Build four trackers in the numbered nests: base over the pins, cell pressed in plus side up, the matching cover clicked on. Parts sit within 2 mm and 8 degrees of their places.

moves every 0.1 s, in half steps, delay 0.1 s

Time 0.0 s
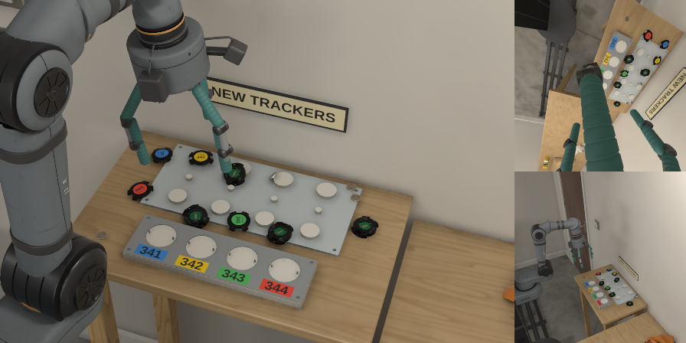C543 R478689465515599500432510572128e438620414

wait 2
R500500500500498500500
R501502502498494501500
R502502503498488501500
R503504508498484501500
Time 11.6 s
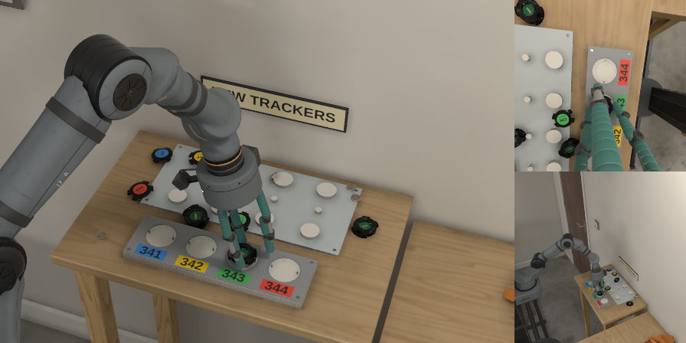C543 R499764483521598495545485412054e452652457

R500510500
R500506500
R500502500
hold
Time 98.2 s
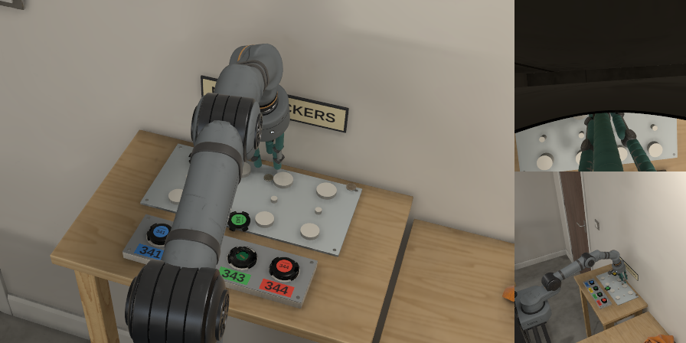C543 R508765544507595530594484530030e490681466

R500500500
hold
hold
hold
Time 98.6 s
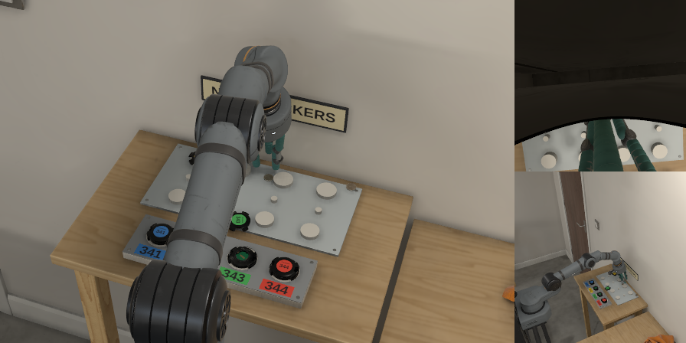C543 R508765544506595531594485530030e491681466

R500500500500500500482
hold
hold
hold
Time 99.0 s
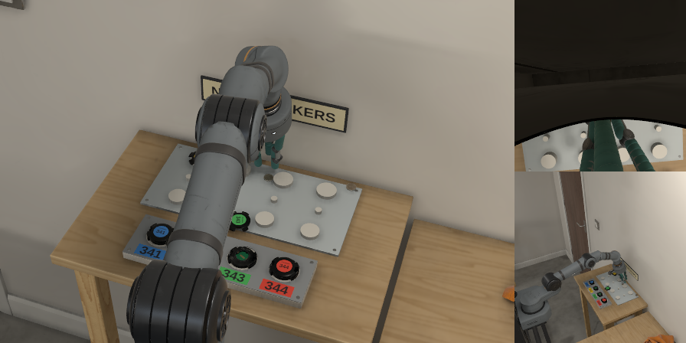C543 R508765544506595531594485530020e491681466

hold
hold
R501506502
R499516503
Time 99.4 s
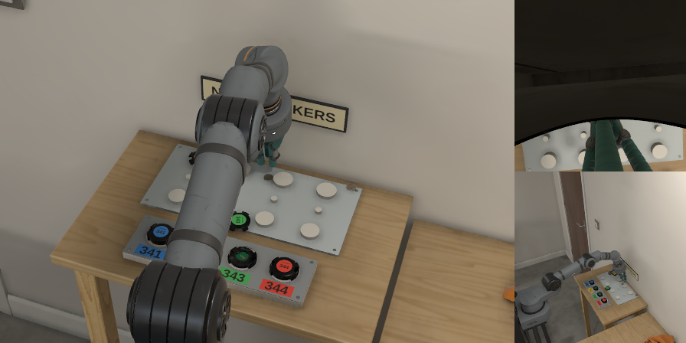C543 R508765544506595531594485530012e491681466

R499522503
R501522502
R501514497
R494506487
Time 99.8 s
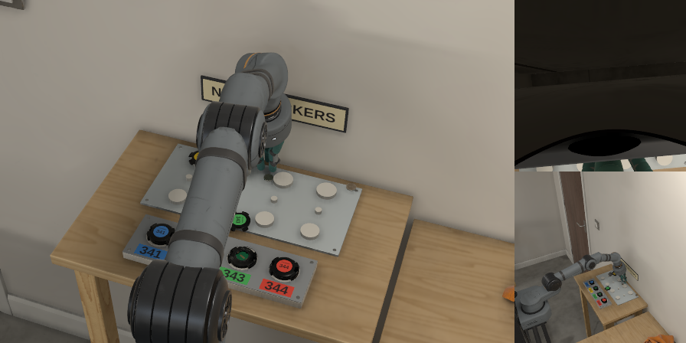C543 R508769545506595530594485530012e491684466

R490500478
R487500470
R486500466
R485500464499500498500
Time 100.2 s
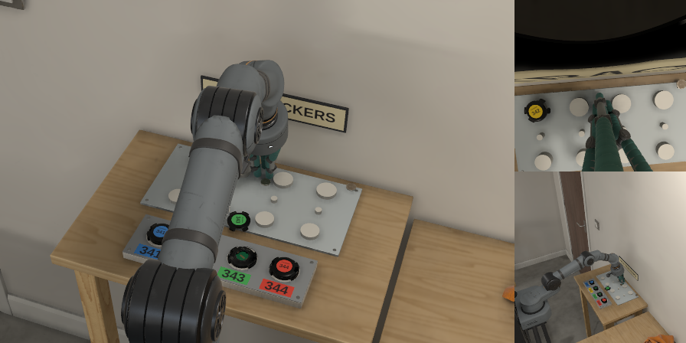C543 R506769540506595531594485530012e490676465

R485500464
R483500465
R485500464e484470487
R486500466e484474487
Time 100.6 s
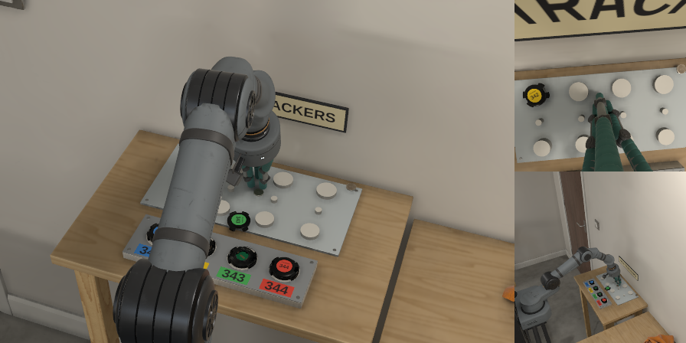C543 R502769532506595531594484530012e487667463

R487500470
R491500477
R494500485
R497500492
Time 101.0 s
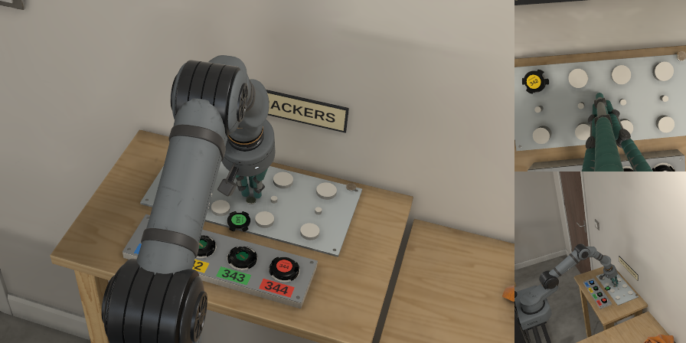C543 R500769526506595531594484530012e484661460

hold
hold
hold
R502490499497500502516
R501482497489502502500
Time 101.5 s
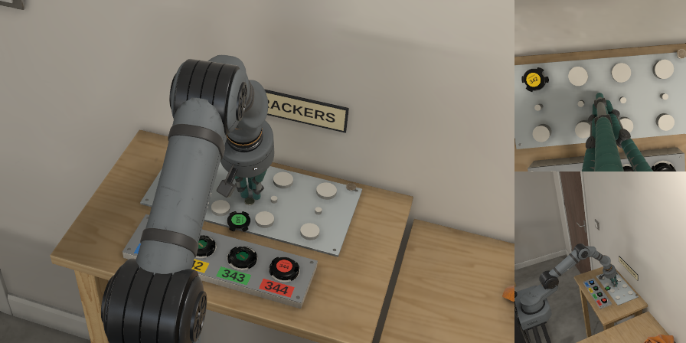C543 R500769526506595530594484530012e484661460

R500484490476504504500
R496496483464504508500
R500502483464506508500
R501504487472506505500
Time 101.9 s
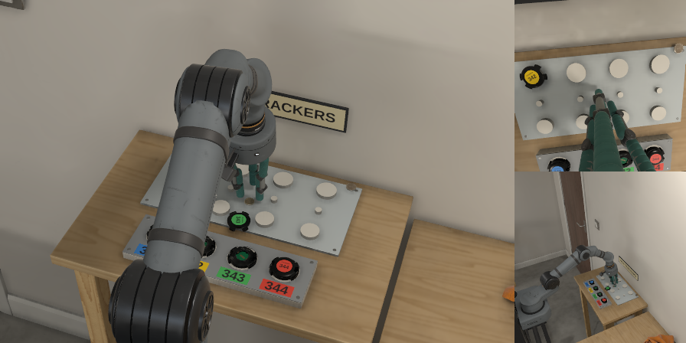C543 R499766524503599514595493529028e486666462

R499504491485502503500
R497502495494500502500
hold
hold
